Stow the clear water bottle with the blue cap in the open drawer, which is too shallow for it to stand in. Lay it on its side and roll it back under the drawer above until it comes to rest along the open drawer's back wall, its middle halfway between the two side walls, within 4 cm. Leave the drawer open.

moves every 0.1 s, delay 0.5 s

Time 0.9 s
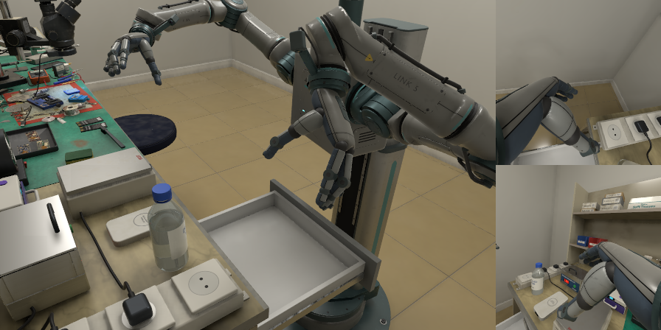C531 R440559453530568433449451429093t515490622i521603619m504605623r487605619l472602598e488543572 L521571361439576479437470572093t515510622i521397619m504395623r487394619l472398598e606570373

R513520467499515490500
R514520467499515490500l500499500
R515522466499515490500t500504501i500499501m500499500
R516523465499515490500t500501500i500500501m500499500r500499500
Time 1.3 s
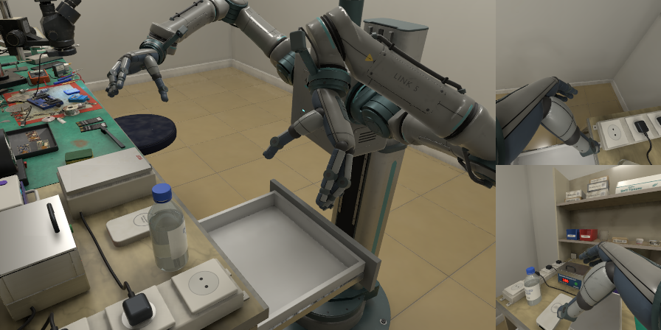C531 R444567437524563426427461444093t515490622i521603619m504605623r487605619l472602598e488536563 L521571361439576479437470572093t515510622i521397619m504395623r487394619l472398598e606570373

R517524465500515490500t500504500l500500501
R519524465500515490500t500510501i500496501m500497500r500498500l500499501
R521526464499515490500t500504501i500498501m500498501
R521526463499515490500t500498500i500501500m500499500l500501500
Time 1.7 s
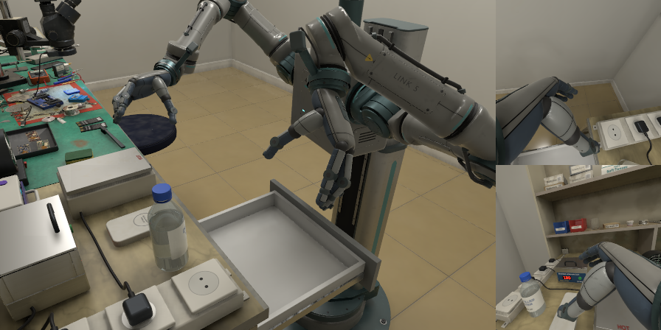C531 R449575425517559421413472460093t515491622i521602619m504604623r487604619l472601599e487532553 L521571361439576479437470572093t515510622i521397619m504395623r487394619l472398598e606570373

R520526466499514491500t500495499i500501500m500499500r500499500l500499501
R518522471500512493500
R512514481500508495500
hold
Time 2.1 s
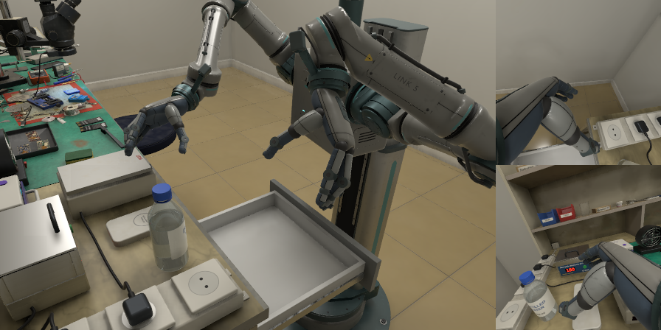C531 R457586409508557418403486481088t515498623i521600620m504602623r488603620l472600599e488527533 L521571361439576479437470572093t515510622i521397619m504395623r487394619l472398598e606570373

hold
hold
R500501498t500501500i500499500m500499500r500499500l500499500
R501508488t500504501i500498501
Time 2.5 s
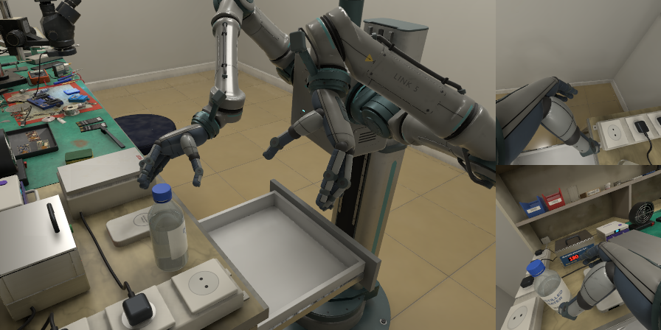C531 R465597395499556417400500501091t515494622i521601620m504601623r488601620l472599600e494530509 L521571361439576479437470572093t515510622i521397619m504395623r487394619l472398598e606570373

R501515478t500511501i500495501m500497500r500498500l500499501
R500520470t500502500i500499501m500498500l500501500
R500522468t500501500i500501500m500499500r500498500l500499501
R501521470t500509500i500496501m500496500
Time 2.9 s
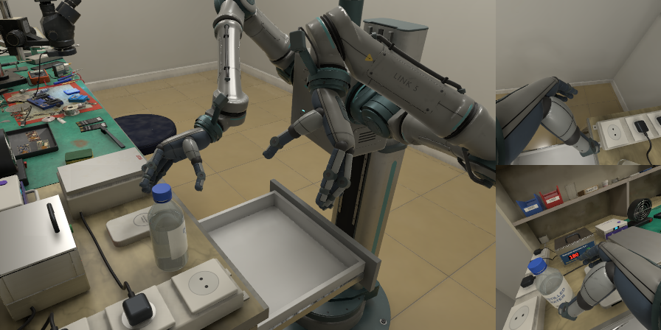C531 R465597394499555417400500501091t515494622i521600620m504601623r488601620l472599600e494530508 L521571361439576479437470572093t515510622i521397619m504395623r487394619l472398598e606570373

R501518473t500502499i500497501m500495500r500496500l500497502
R500514479t500501499i500496501r500496500l500496502
R500511484t500500499i500497501m500495500r500496500e496520489
R500506491t500502500i500496501m500495500r500496500l500496502
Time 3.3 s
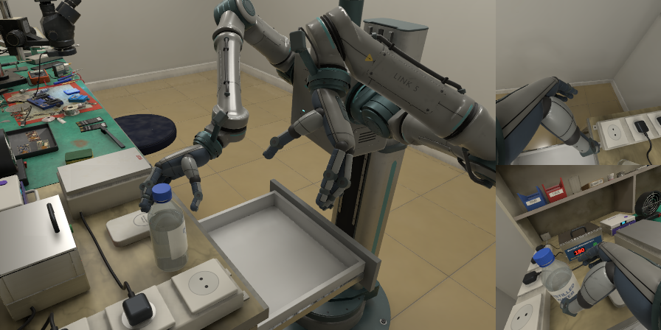C531 R465605383499556417400500501084t515500623i521598621m504599623r488599620l472598600e494538497 L521571361439576479437470572093t515510622i521397619m504395623r487394619l472398598e606570373

Rt500503500i500496501m500495500r500496500l500496502
Rt500503500i500501500m500495500r500496500l500496502
Rm500495500r500496500l501496501
Rt500502500m500495500r500496500l501496501
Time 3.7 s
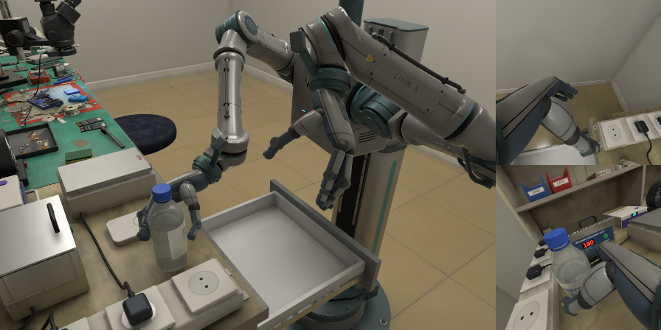C531 R465611374499556417400500501076t515503622i521595622m504594623r488595620l472595602e495545490 L521571361439576479437470572093t515510622i521397619m504395623r487394619l472398598e606570373

Rt500502500i500501500m500495500r500496500
Rt500502500m500495500r500496500l500501500
Rt500503500m500495500r500496500l500501500
Rt500502500i500498501m500499500l500497501
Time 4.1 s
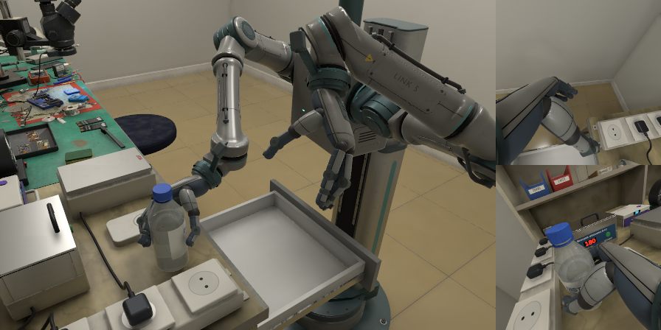C531 R465612372499556417400500501069t515506622i521592622m504588623r488590620l472590604e494548489 L521571361439576479437470572093t515510622i521397619m504395623r487394619l472398598e606570373

Rt501511499i500493501m500497499
Rt501523497i500486502m500494499l500497501
Rt502529494i499484501m500491498
Rm500490498r500495500
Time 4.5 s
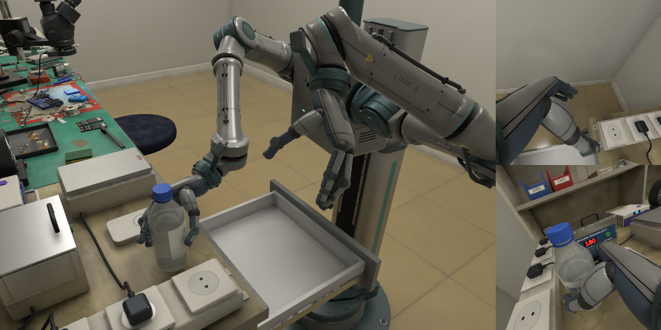C531 R465612372499555417400500501064t515509622i521594622m504582623r488585620l472588605e494548489 L521571361439576479437470572093t515510622i521397619m504395623r487394619l472398598e606570373

Rt501529492i500486500m500487497l500497501
Rt501529492m500486497r500495499l500496501
Rr500494499e487512506
R501500500500499500500i500490501e476524512
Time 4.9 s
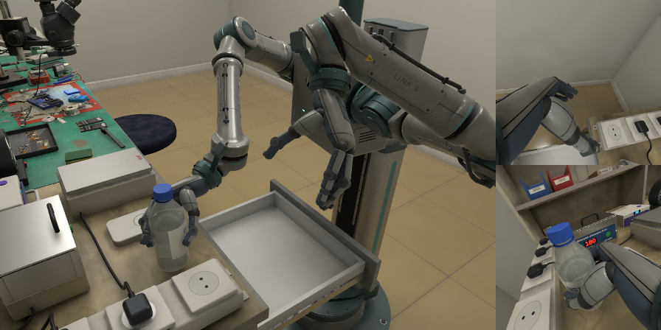C531 R466612372499555417400500501055t516514622i521586623m504582623r488584620l472584606e494548489 L521571361439576479437470572093t515510622i521397619m504395623r487394619l472398598e606570373

Re474531512
Re477534511
Rt501531491m501489498e480537511
R501501499e485538508
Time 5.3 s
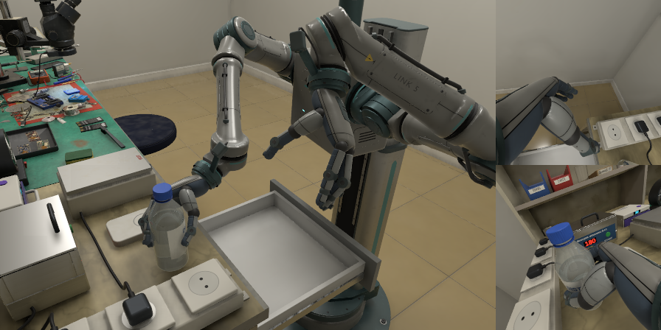C531 R466612372499556417400500501052t516514622i521583623m504580622r488582619l472581606e494548489 L521571361439576479437470572093t515510622i521397619m504395623r487394619l472398598e606570373

Re489540506
Re492542505
Re497544503
R501501499e501544503
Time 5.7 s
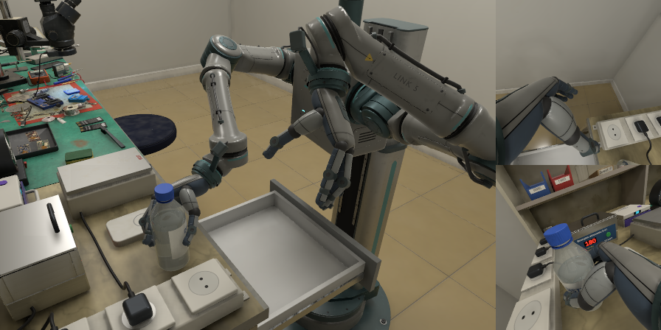C531 R466611373499556417400500501053t516513622i521583623m504579622r487581619l472580607e482564495 L521571361439576479437470572093t515510622i521397619m504395623r487394619l472398598e606570373

Re505542502
Re510544499
Re514542497
Re518540495
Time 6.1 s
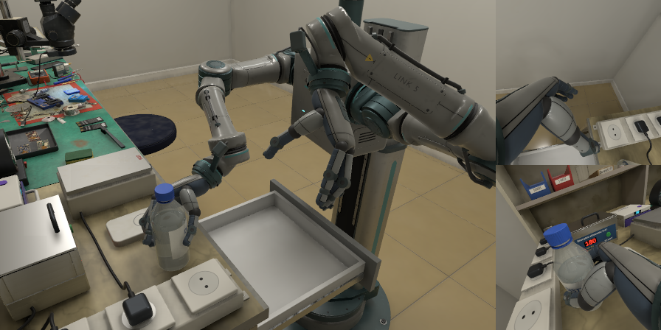C531 R465611373499556417400500501053t516513622i521583623m504579622r487581619l472580607e479577497 L521571361439576479437470572093t515510622i521397619m504395623r487394619l472398598e606570373

R502500498e523539493
R504497500t500532491e521529493
R508485504501500501500e506506497
R515475510504499502500e493489501
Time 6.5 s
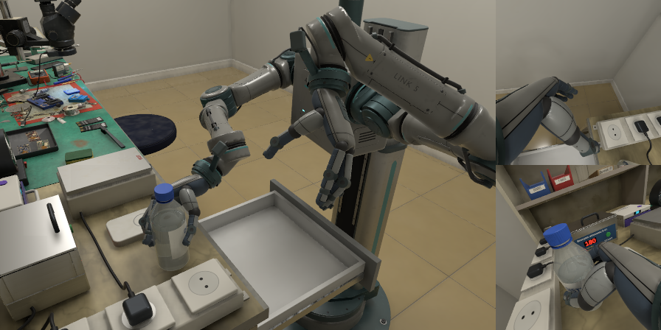C531 R465611373499556417400500501053t516513622i521584623m504579622r487581619l472580607e480595498 L521571361439576479437470572093t515510622i521397619m504395623r487394619l472398598e606570373

R522475522510498504500e485482506
R527484531515497506500
R528493534517496507500
R527498533517496506500
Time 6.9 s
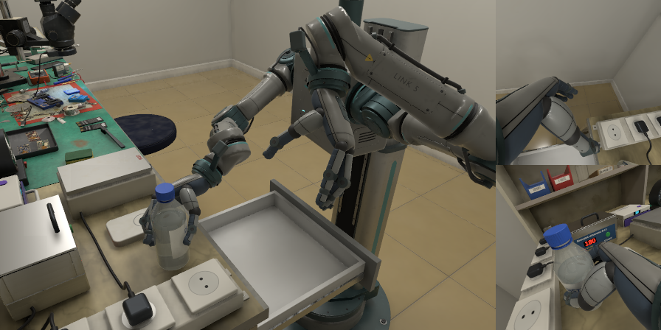C531 R466611373499556417400500501053t514513623i521583624m504579623r487581619l472580607e488611496 L521571361439576479437470572093t515510622i521397619m504395623r487394619l472398598e606570373

R527500532517496506500e487474508
R526502531518496506500e489474507
R523507529518496506500e492475504
R519512526518496506500
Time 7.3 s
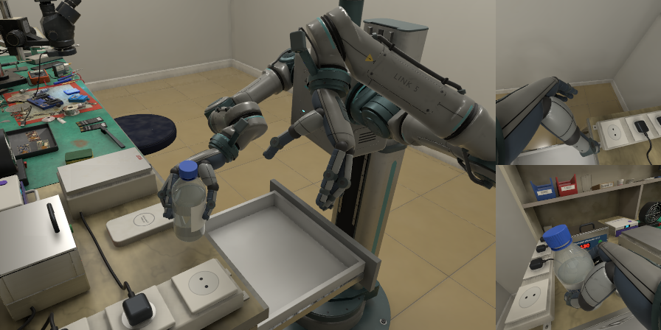C531 R475603384497568427400493497053t514513622i521583624m504579623r487581619l472580607e483605498 L521571361439576479437470572093t515510622i521397619m504395623r487394619l472398598e606570373

R516517523518496507500
R513522521518496507500
R510526518518496506500t503532491i499491500m500490499
R507529515517497506500
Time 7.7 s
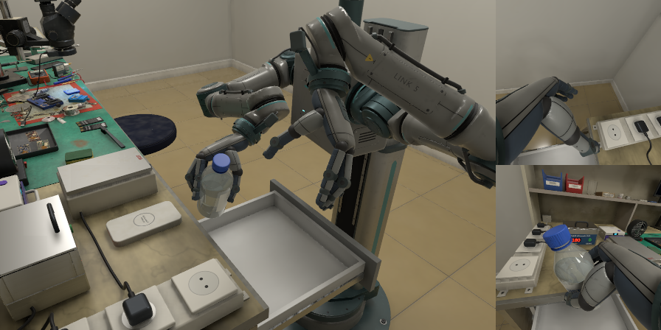C531 R486604398494584446402485489053t514513622i521583624m504579623r487581619l472580607e477594502 L521571361439576479437470572093t515510622i521397619m504395623r487394619l472398598e606570373

R505533512517497506500e504496492
R503537510517496506500e505501491
R501541509517496506500e507505489
R498542507517497507500
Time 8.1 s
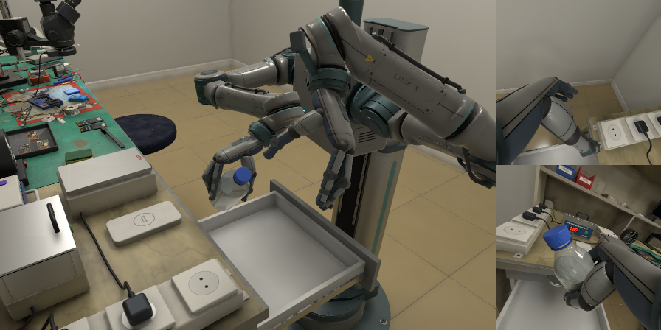C531 R492615410486595471405479478053t514513623i521583624m504579623r487581619l472580607e476583502 L521571361439576479437470572093t515510622i521397619m504395623r487394619l472398598e606570373

R498545506517496507500
R498546506517496506500
R498545505517497506500e513517486
R497545505516497506500e515522486
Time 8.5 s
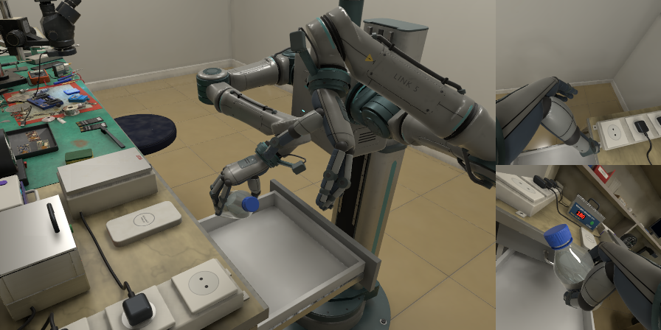C531 R493629415479597492408477468053t515513623i520583623m504579623r487581619l472580607e477583500 L521571361439576479437470572093t515510622i521397619m504395623r487394619l472398598e606570373

R498546506516496506500e516522487
R498544505516496506500e518520487
R498539505514497506500
R499530503510497504500
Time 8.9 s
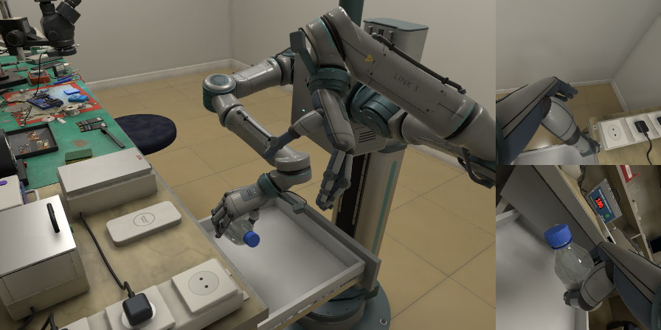C531 R492649418469594515412478458053t515513623i520583623m504579623r487581619l472580607e482586493 L521571361439576479437470572093t515510622i521397619m504395623r487394619l472398598e606570373

R500515501505498502500
hold
hold
R501504501497500498500
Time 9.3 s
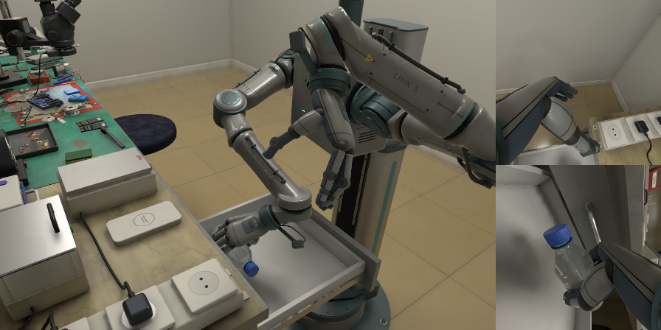C531 R490669421459584536416481449053t516513623i520583623m504579623r487581619l472580607e489595487 L521571361439576479437470572093t515510622i521397619m504395623r487394619l472398598e606570373

R501511502495499497500t500532490i501491500r501496500
R501513502496499497500
R501513501t499524494i500493500m500493498r501497500
R500508500t500509499i499498500m500498500r500499500
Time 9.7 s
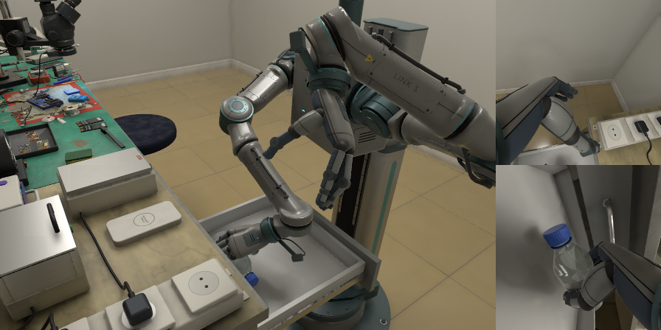C531 R490674422456580540418482446053t516513623i520583623m504579623r487581619l472580607e493599484 L521571361439576479437470572093t515510622i521397619m504395623r487394619l472398598e606570373

R500504500t500499500i499501500m500501500r499501500l500501500
Rt500497500i499503500m500503500r499503500l500503499
Rt500495500i500504500m500505500r500505500l500505499
Rt500484498i500516496m500518499r500515500l500511497
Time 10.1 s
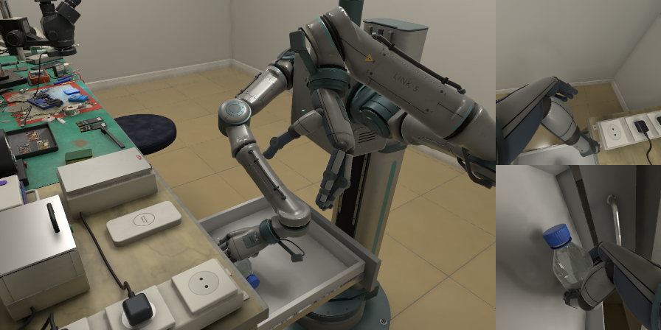C531 R490679422458584536418483446053t515513623i521584624m504579623r488581619l472580607e492602487 L521571361439576479437470572093t515510622i521397619m504395623r487394619l472398598e606570373

Rt499484498i501518496m500515500
Rt500486497i501511497r500509500l500508497
Rt500492498i501500500m500502500r500503500l500506498
Rt500501501i500493502
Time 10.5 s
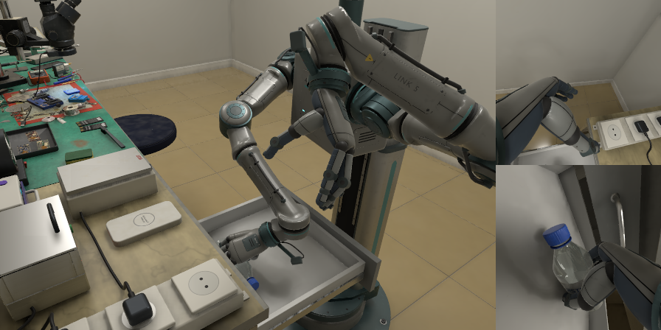C531 R490681422458584536418483446059t516510623i520587623m504581623r487583619l472582606e493604487 L521571361439576479437470572093t515510622i521397619m504395623r487394619l472398598e606570373

Rt500505502
Rt500506502i500497501
R500499500499500500500i500501500m500502500r500502500l500502499
R501490501499499498500
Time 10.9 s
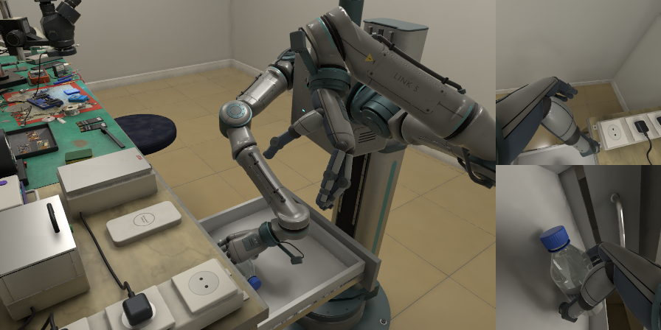C531 R490681422459584536418483446091t515494621i521602619m504597623r487597619l472593603e493604487 L521571361439576479437470572093t515510622i521397619m504395623r487394619l472398598e606570373

R502479502498499496500t501497500i500504499m500505500r500504500l500503498e486489509
R505468504496498492500e479485516
R509462508495496488500t500495500i500503499m500504500r500503500l500502499e474482523
R516470513494495486500e475491529
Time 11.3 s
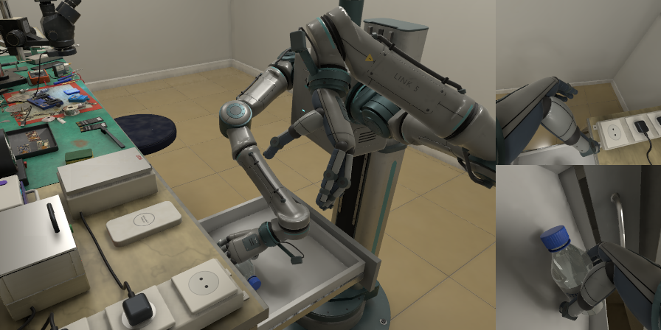C531 R490681422459584536418483446084t514497622i521596621m504596623r487597619l472596602e493604487 L521571361439576479437470572093t515510622i521397619m504395623r487394619l472398598e606570373

R522485517494494484500i500502500r500502500l499502499e480503531
R524492519494494484500t500499500e484510533
R525494519493494484500t500499500m500502500
R525496519493495483500i500501500
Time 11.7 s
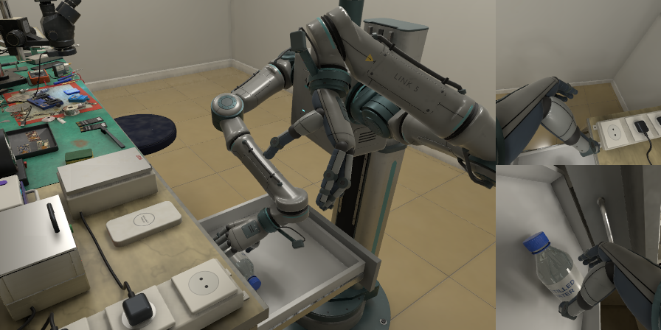C531 R493668424467590529418489443091t515495622i521600620m504601623r487602619l472599600e484597494 L521571361439576479437470572093t515510622i521397619m504395623r487394619l472398598e606570373

R525498519493495483500t500499500i500501500r501501500
R523502518493494484500t500499500
R523508517493494484500t500499500i500501500r500501500l500501499e502526540
R522514517493494483500e507529543
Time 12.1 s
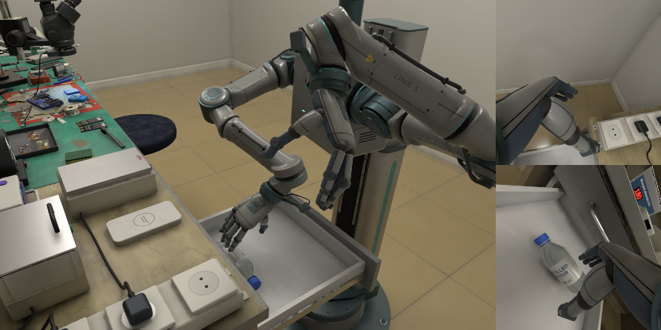C531 R502663430485597519422500437093t515492622i521601620m504602623r487604619l471600599e478599504 L521571361439576479437470572093t515510622i521397619m504395623r487394619l472398598e606570373

R521517516494494483500t500499500i500501500m500501500r500501500e510527543
R518516514494495485500e512522538
R515514511495496488500
R509509507497498493500
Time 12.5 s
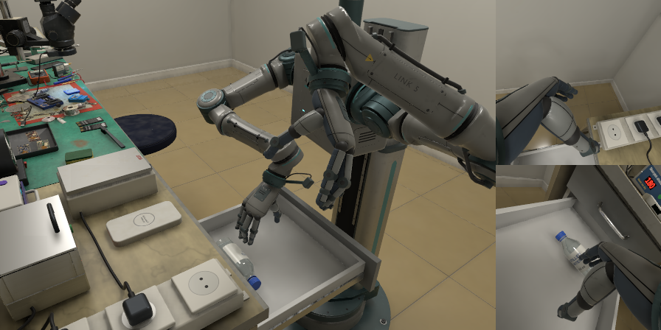C531 R513663438507599508429511430093t515491622i521602619m504604623r488605619l471601599e474606520 L521571361439576479437470572093t515510622i521397619m504395623r487394619l472398598e606570373

hold
hold
R500500500
Ri500501500
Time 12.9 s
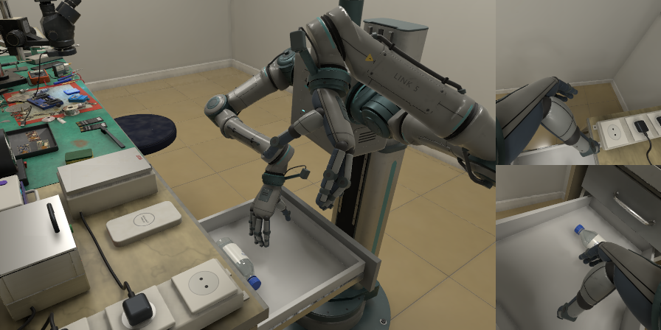C531 R522670444530596501439520423093t515490622i521603619m504605623r488606619l471602598e478617537 L521571361439576479437470572093t515510622i521397619m504395623r487394619l472398598e606570373

Rt514509502i500506498m500503499
Rt545535498i502517492m500512496r499506497l500501499
Rt559564482i504529481m500527489r498516492l496506496
Rt544585462i505528479m500533483r496525484l492513490
Rt500585453m501531480r496529477l491514488
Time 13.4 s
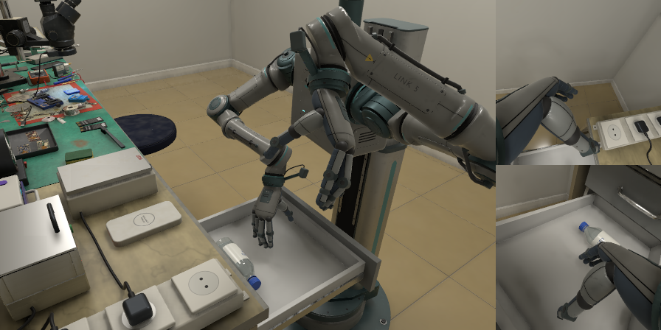C531 R524671445533594499440521422093t515490622i521603619m504605623r488606619l471602598e480619542 L521571361439576479437470572093t515510622i521397619m504395623r487394619l472398598e606570373

Rt483556466m501519485l493512487
Rt480527484i500503497m500510490
Rt491509493i500503497m500504495r499504495
R500502500t494504497i500503497m500502497
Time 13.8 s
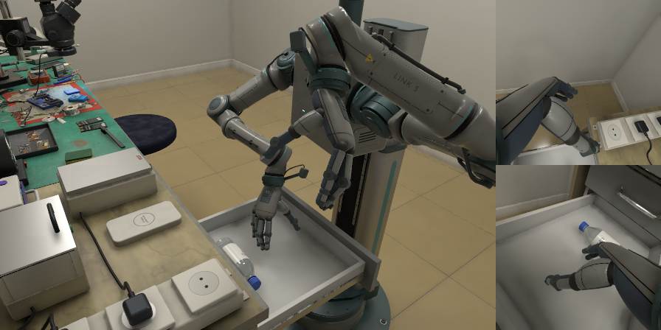C531 R524671445533594499440521422078t567532616i524625607m504623617r486616615l469605596e480619542 L521571361439576479437470572093t515510622i521397619m504395623r487394619l472398598e606570373

R500514500t496503499i500503497
R500527499t498501500i500502497l500500499
R494526495t499500501e508510501
R486518490t500500501e505507499
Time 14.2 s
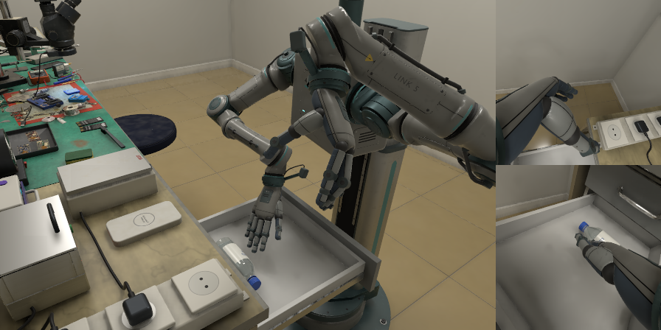C531 R524671445533594499440521422027t560601575i527638596m504649599r483640594l461619583e480619542 L521571361439576479437470572093t515510622i521397619m504395623r487394619l472398598e606570373

R479509486e500501496
R477503485e497498494
R474499483t499500500l500500501e497496492
R473500482t497501500e497496491
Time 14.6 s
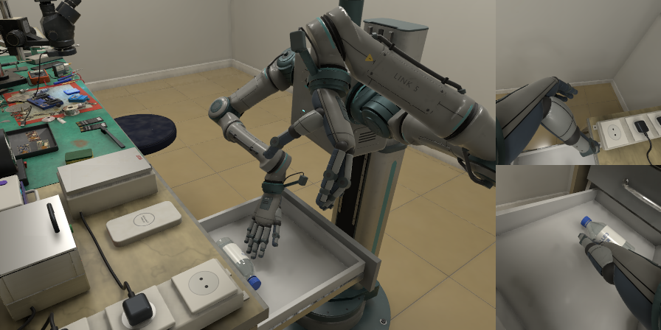C531 R524679445533594500441521422026t556604574i527641592m504650597r482642592l461620582e481621542 L521571361439576479437470572093t515510622i521397619m504395623r487394619l472398598e606570373

R472500481t496501500l499500500e497496490
R472500482e497497489
R472499482t502499500l500500499e497496489
R472500483t503499500e498496488
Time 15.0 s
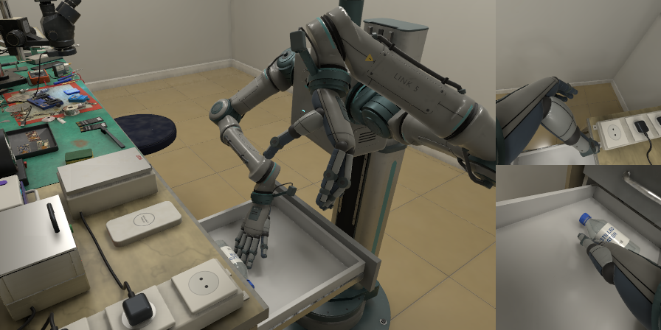C531 R514682438534594500440521422027t557604574i527641591m505650597r482642593l461620581e481622540 L521571361439576479437470572093t515510622i521397619m504395623r487394619l472398598e606570373

R473500482e498497487
R473500482e499497486
R474499483l500500501e499497486
R476500484l500501500e500497486
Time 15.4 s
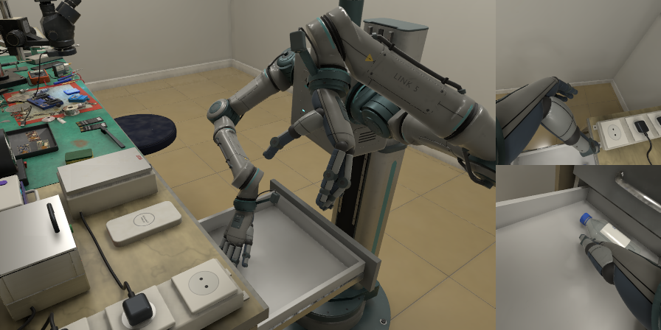C531 R503682431534594500440521422026t553605574i527641591m505650597r482642592l460620581e481621536 L521571361439576479437470572093t515510622i521397619m504395623r487394619l472398598e606570373

R480501487
R482499488
R485499490
R489500493
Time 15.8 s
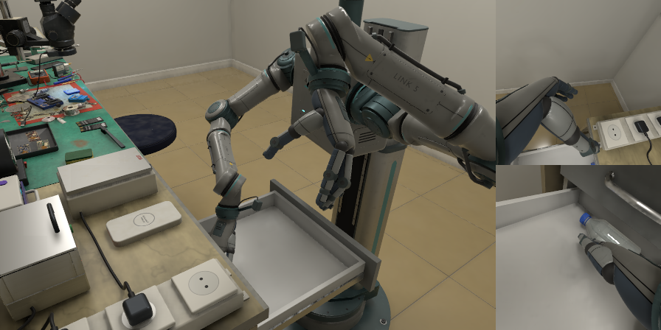C531 R491682423534594500440521422026t556604574i527641591m505650597r482642592l461620581e480619530 L521571361439576479437470572093t515510622i521397619m504395623r487394619l472398598e606570373

R493500496
hold
hold
hold
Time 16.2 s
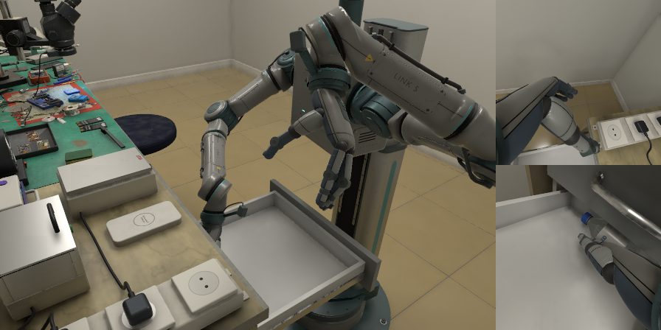C531 R482682417534594499440521422027t556604574i527641591m505650597r482642592l460621581e480617523 L521571361439576479437470572093t515510622i521397619m504395623r487394619l472398598e606570373

R511499510499501503500
R523496520499502506500e498504523
R533491529498504509500e498504529
R537486533497505511500e498500528
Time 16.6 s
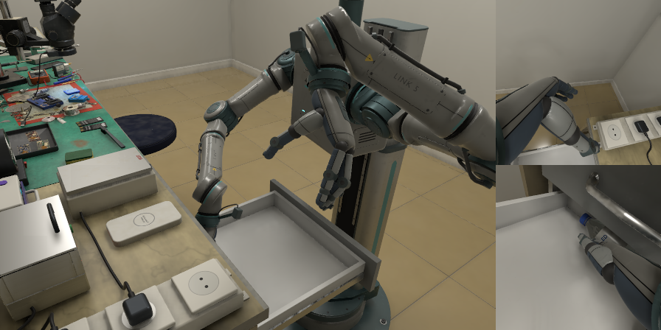C531 R480682416534594499440521422026t556604574i527641591m505649597r482642592l460621581e480617522 L521571361439576479437470572093t515510622i521397619m504395623r487394619l472398598e606570373

R538480534497506513500e497496523
R535475532497506514500l500500499e496494514
R528475527497506513500
R521478521497505511500
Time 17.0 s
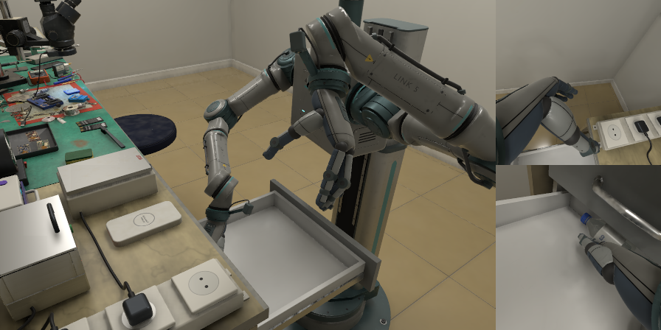C531 R486680421528596497437516424027t556604574i527641591m505650597r482642592l460621581e479618527 L521571361439576479437470572093t515510622i521397619m504395623r487394619l472398598e606570373

R511487512499503506500
R504496504
hold
hold
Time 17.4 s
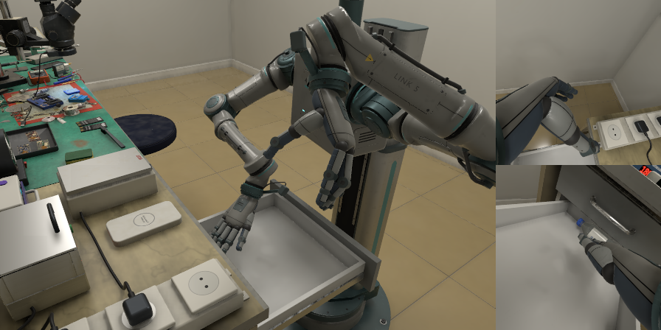C531 R501671435508599490429498429027t556604574i527641591m505650597r482642592l460621581e478617537 L521571361439576479437470572093t515510622i521397619m504395623r487394619l472398598e606570373

R495506493501498496500
R490513485502495492500
R485520480503493489500e506509501
R482523476503492487500e506510497
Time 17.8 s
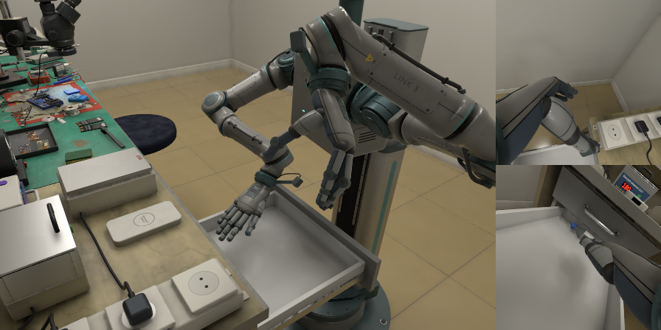C531 R505667440500599488427491432027t556604574i527641591m505650597r482642592l460621580e476614537 L521571361439576479437470572093t515510622i521397619m504395623r487394619l472398598e606570373

R480523475502492486500e505508490
R478521474502494486500e503505485
R475515477503497489500e503502481
R473510479503498492500
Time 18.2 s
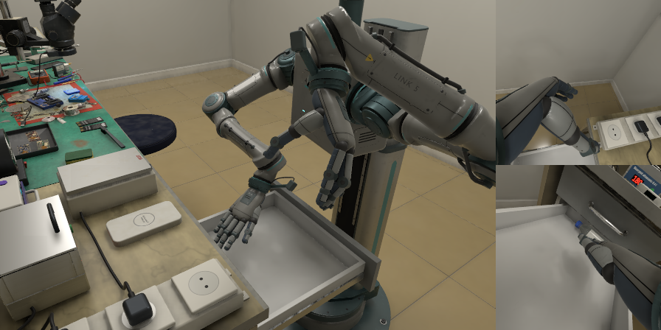C531 R502671435508599490430499429027t556604574i527641591m505650597r482642592l460621580e477615537 L521571361439576479437470572093t515510622i521397619m504395623r487394619l472398598e606570373

R477505484
R482502488500500499500
R487501492
R490500493
